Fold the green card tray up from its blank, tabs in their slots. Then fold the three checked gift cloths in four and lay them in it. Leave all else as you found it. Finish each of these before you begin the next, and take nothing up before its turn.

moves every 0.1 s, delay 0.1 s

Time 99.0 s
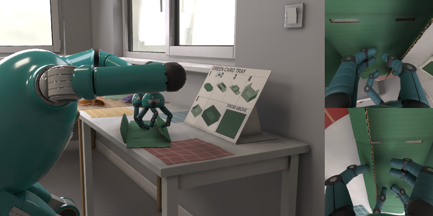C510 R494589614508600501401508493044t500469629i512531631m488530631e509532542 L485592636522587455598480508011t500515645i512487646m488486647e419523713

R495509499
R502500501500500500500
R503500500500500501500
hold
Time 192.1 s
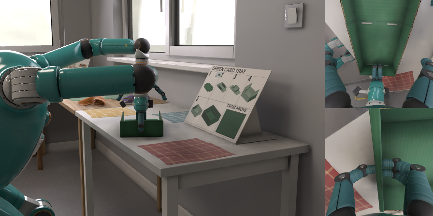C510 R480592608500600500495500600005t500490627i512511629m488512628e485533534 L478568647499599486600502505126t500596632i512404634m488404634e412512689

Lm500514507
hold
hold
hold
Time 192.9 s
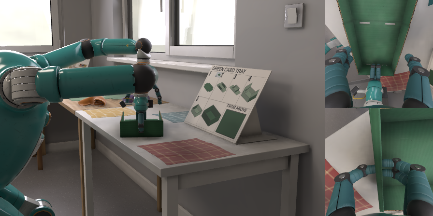C510 R480592608500600500495500600005t500490627i512511629m488512628e485533534 L481568646499599486600502505118t500568646i512433647m488433647e414512688

L520501495499500499500t500493500i500511500m500511500
L522501495t500494500i500511500m500512500
L522501494t500494500i500505500m500505500
L522501492499499500500t500493500i500504500m500505500
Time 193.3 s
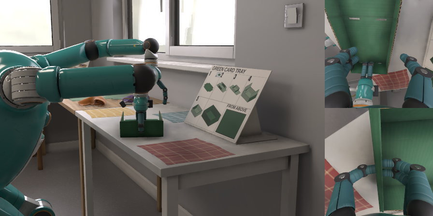C510 R480592608500600500495500600005t500490627i512511629m488512628e485533534 L489568644499599485600501505095t500558646i512446647m488447647e421513682

L521501491t500493500i500504500m500503500
L520501489499500499500t500500501i500505500m500505500
L518501487t500501500i500502500m500501500
L516502486499500499500t500498499i500501500
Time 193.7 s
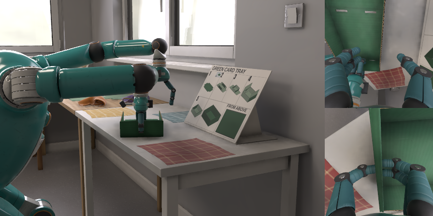C510 R480592608500600500495500600005t500490627i512511629m488512628e485533534 L498568640500599483600501505083t500552646i512451647m488452647e428515673

L513502484498499499500t500493499i500505500m500505500
L511502483497499500500t500497500i500500499m500499500
L510502482496500500500t500499500i500499500m500499500
L509504481494500500500
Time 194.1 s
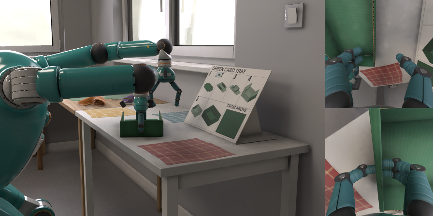C510 R480592608500600500495500600005t500490627i512511629m488512628e485533534 L504569633500598481600501506077t500548645i512454647m488454647e432517666

L507505481493500501500m500499500
L507505481493500501500
L507506481494500501500
L505506481494500501500
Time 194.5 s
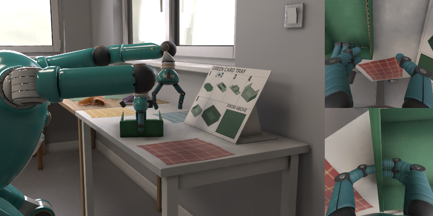C510 R480592608500600500495500600005t500490627i512511629m488512628e485533534 L507570624499596472600503506080t500549646i512452647m488452647e435520661

L504506481494500501500
L503506481494499500500
L502507482495500500500
L501506484496500501500
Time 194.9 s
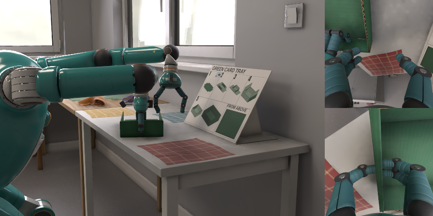C510 R480592608500600500495500600005t500490627i512511629m488512628e485533534 L508572616498593464600504506080t500549646i512452647m488452647e437523657

L500505485496500501500
L499504487496500500500
L500503492
hold
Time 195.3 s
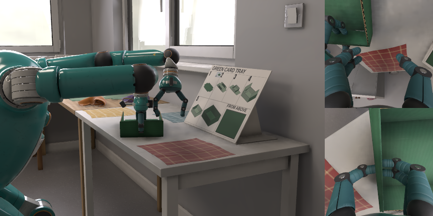C510 R480592608500600500495500600005t500490627i512511629m488512628e485533534 L508574609498591458600505506080t500549646i512452647m488452647e438525656

hold
hold
L500501502
L500502503
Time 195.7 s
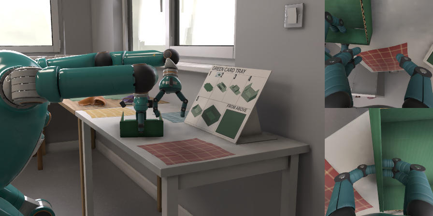C510 R480592608500600500495500600005t500490627i512511629m488512628e485533534 L508574608498591458600505506080t500549646i512452647m488452647e438526655

L501502504
L501502504
L500502503
L500503502
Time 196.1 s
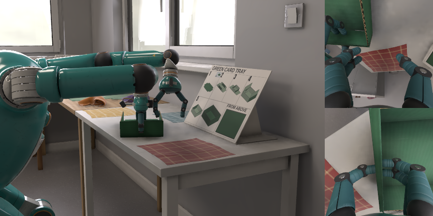C510 R480592608500600500495500600005t500490627i512511629m488512628e485533534 L508575609498591458600505506080t500549646i512452647m488452647e438526656

L501504501
L501504500
L501504500
L501504500
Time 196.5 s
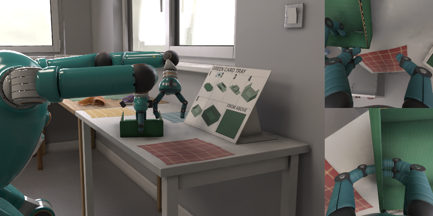C510 R480592608500600500495500600005t500490627i512511629m488512628e485533534 L508576609498591458600505506080t500549646i512452647m488452647e438526657

L501504500
L501504500
L501504501
L501505501
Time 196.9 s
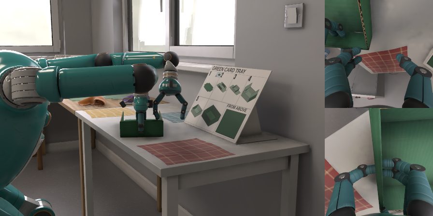C510 R480592608500600500495500600005t500490627i512511629m488512628e485533534 L508577609498591458600505506080t500549646i512452646m488452647e438527657

L501506500
L501507500i500501500
L501508500
L501509500i500501501
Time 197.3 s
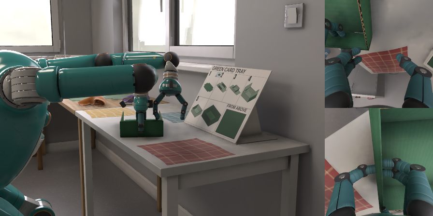C510 R480592608500600500495500600005t500490627i512511629m488512628e485533534 L508577609497590457600506506080t500549646i512451646m488452647e438527656

L501510500
L501511501e499501504
L501512501
Li500501502
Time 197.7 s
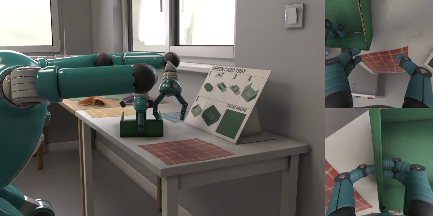C510 R480592608500600500495500600005t500490627i512511629m488512628e485533534 L508578609496590457600507506080t500549645i512452645m488452647e438527656

Li500501503
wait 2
Rt500508497i500493497m500495498
Rt500507498i500494498m500496499
Rt500506499i500495499
Rt500505499m500497500
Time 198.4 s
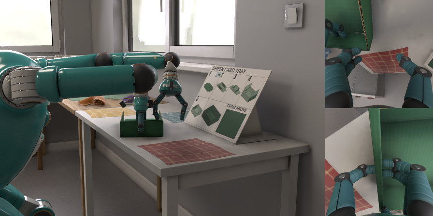C510 R480592608500600500495500600005t500490627i512511629m488512628e485533534 L508578610496590457600507505080t500549645i512452646m488452647e438527655

Ri500496499
Rm500498500
hold
Rt500504499
Ri500497499
hold
Ri500497500
L501513499
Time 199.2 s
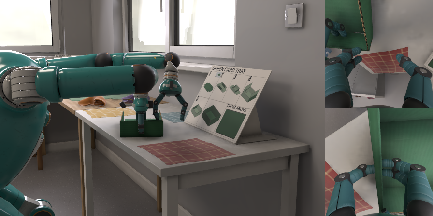C510 R480593608500600500495500600005t500490627i512511629m488512629e485533534 L508578610496590457600507505080t500549645i512452646m488452647e438527655

hold
L501514500
L501515500
L501516500i500501503
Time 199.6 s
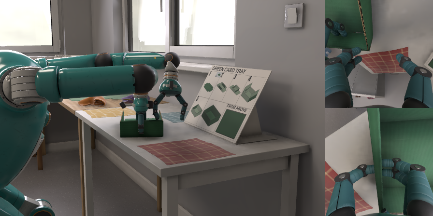C510 R480593608500600500495500600005t500490627i512511630m488512629e485533534 L508578610496590457600507505080t500549645i512452646m488452647e438527655

L502517499
L502518499
hold
L501519500
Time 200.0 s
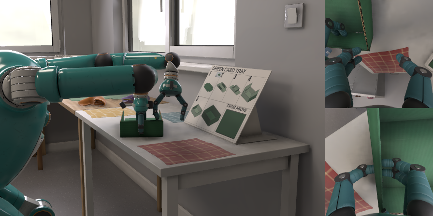C510 R480593608500600500495500600005t500490627i512511630m488512629e485533534 L508578610495590457600508505080t500549645i512452646m488452647e439527655

L502520500
hold
Li500500502
hold
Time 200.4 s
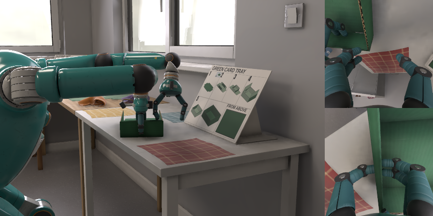C510 R480593608500600500495500600005t500490627i512511630m488512629e485533534 L508578610495590457599509505080t500549645i512452646m488452647e439527654

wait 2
Rt500503500i500497499m500499500 Li500500503
R500504500t500502500i500498499
Ri500498500m500500501 Li500499503
Rt500501500i500499500
Rm500500501
hold
Ri500499500
Rt500501501
hold
R501503499
Ri500499500
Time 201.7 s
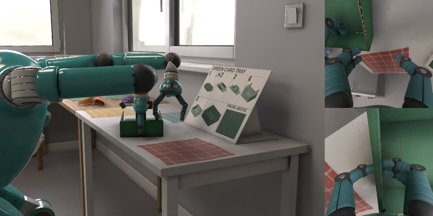C510 R480593608500600500495500600007t500489629i512512630m488513630e485533534 L508578610495590457599509505080t500549645i512452646m488452647e439527654

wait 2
Ri500499500 L501517500
L501515500
Rt500501499 L502513500
L502511500i500498503
L502509499
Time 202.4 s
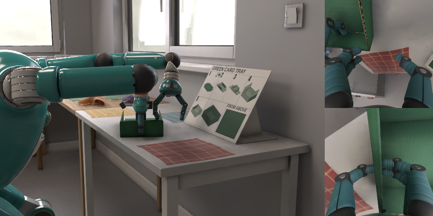C510 R480593608500600500495500600007t500489629i512512630m488513630e485533534 L508578610495590457599508505080t500549645i512452647m488452647e439527655

L501507499
L501505499
L501503500i500498501
Li500498500
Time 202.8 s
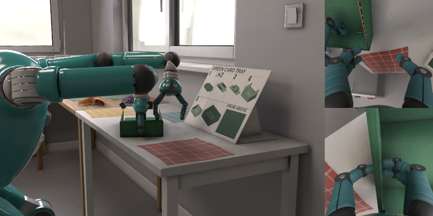C510 R480593608500600500495500600007t500488628i512512630m488513630e485533534 L508577610496590457600507505080t500549645i512452649m488452647e438526655

Li500498499
hold
Li500499499
Li500499499
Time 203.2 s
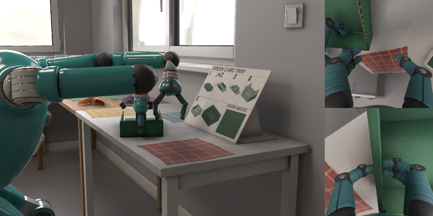C510 R480593608500600500495500600007t500489628i512512631m488513630e485533534 L508577610497591458600506505080t500549645i512451648m488452647e438526656

hold
Li500500499
L500501500
L500500500
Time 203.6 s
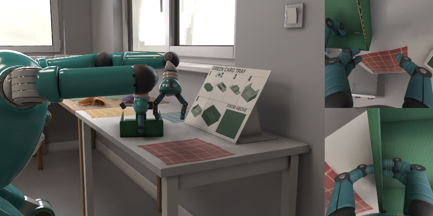C510 R480593608500600500495500600007t500489628i512512631m488513630e485533534 L508577610497591458600506505080t500549645i512451646m488452647e438526656

L501498500
L501497500i500501500
hold
hold
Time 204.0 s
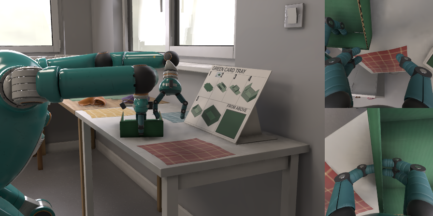C510 R480594608500600500495500600007t500489628i512512631m488513630e485533534 L508577610498591458600505506080t500549645i512451646m488452647e438526657

L500500500
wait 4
L500500499
hold
hold
hold
L500499507501500500500t500509500i500492500m500491500
L500498514502500500500t500516500i500484500m500484500
L499496519502500499500
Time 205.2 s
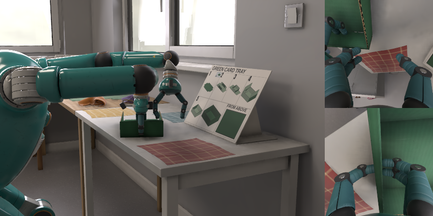C510 R480594608500600500495500600007t500489628i512512631m488513630e485533534 L508576610498591458600505506082t500550646i512451646m488451647e438526657

L498496520503500499500
L497496522503500499500t500504500
L496496522503500499500i500499500
L495497522504500499500t500501500
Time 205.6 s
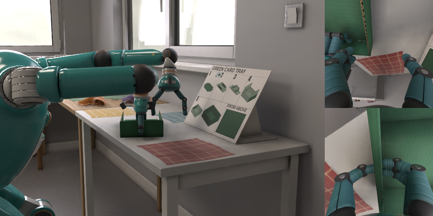C510 R480594608500600500495500600007t500489628i512512631m488513630e485533534 L507575619499592462600503506111t500564646i512436646m488437647e436524662

L494497522504500499500
L492498521504500499500
L491499521504500499500
L487499519
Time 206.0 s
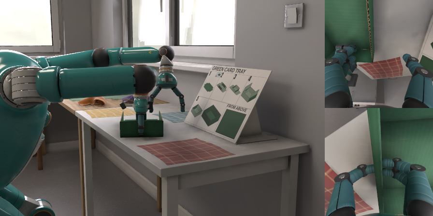C510 R480594608500600500495500600007t500489628i512512631m488513630e485533534 L505573629501594467600501506112t500565646i512436646m488437647e432522668

L482500517
L475501515500500500500
L469501513
L467501510e472493529
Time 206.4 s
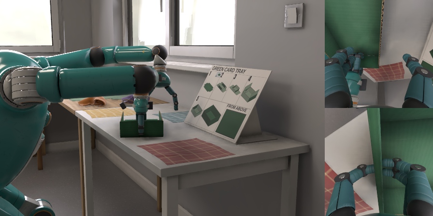C510 R480594608500600500495500600007t500489628i512512631m488513630e485533534 L497573636502595469600500506112t500565646i512436646m488437647e425520679

L468502507
L472502505
L478503504
L485504502
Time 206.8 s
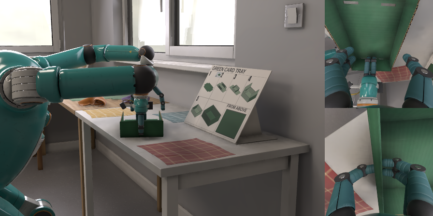C510 R480594608500600500495500600007t500489628i512512631m488513630e485533534 L483574640502595469600500506112t500565646i512436646m488437647e414518690

L491507500
L495512500500500500500
L497518500
L499519500
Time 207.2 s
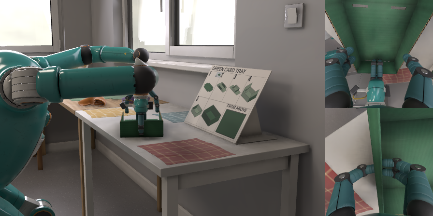C510 R480594608500600500495500600007t500489628i512512631m488513630e485533534 L478577640502595469600500506112t500565646i512436646m488437647e411519693

L500518500
L500511500
hold
hold
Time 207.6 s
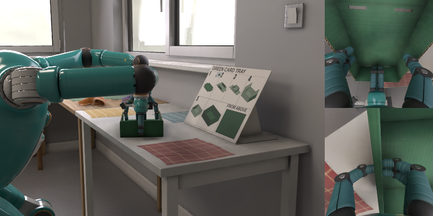C510 R480594608500600500495500600007t500489628i512512631m488513630e485533534 L478584640502595469600500506112t500565646i512436646m488437647e411522694

hold
Lt500508500i500492500m500491500
Lt500509500i500490500m500489500
Lt500508500
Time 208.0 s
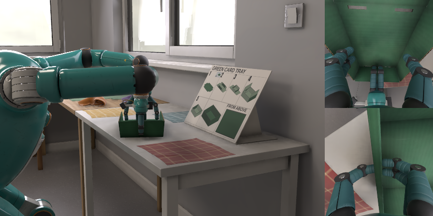C510 R480594608500600500495500600007t500489628i512512631m488513630e485533534 L478584640502595469600500506116t500567646i512434646m488435647e411522694

Lm500497500
hold
hold
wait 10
L500493500t500492500i500509500m500509500
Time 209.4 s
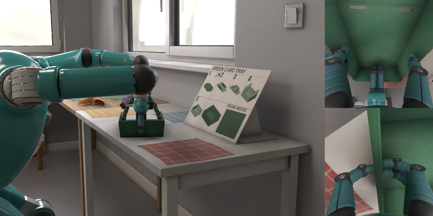C510 R480594608500600500495500600007t500489628i512512631m488513630e485533534 L478584640502595469600500506126t500575646i512426646m488426647e411522694

L500486500t500488500i500513500m500512500
L501482500i500512500m500511500
L502482500t500491499i500511499m500510499
L504485500t500493500i500512500m500511500
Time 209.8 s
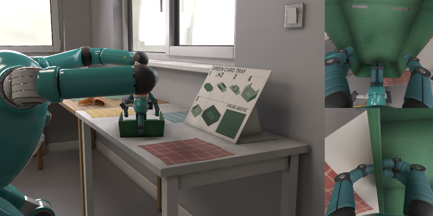C510 R480594608500600500495500600007t500489628i512512631m488513630e485533534 L478579640502595469600500506110t500565646i512438647m488437647e411520693

L505489499t500494500i500512500m500511500
L509494499t500494500i500506500m500505500
L514497498t500493500i500504500m500504500
L521498497t500493500i500502500m500504500
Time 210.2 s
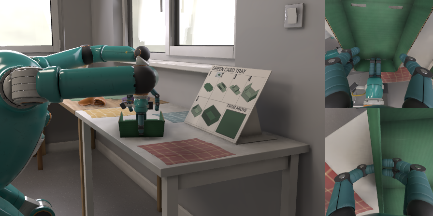C510 R480594608500600500495500600007t500489628i512512631m488513630e485533534 L481574640502595469600500506091t500557646i512450646m488448647e412519692

L526498495t500500501i500505500m500505500
L529499493t500501500i500501500m500502500
L531499492t500497499m500501500
L530499489t500492499i500505500m500506500
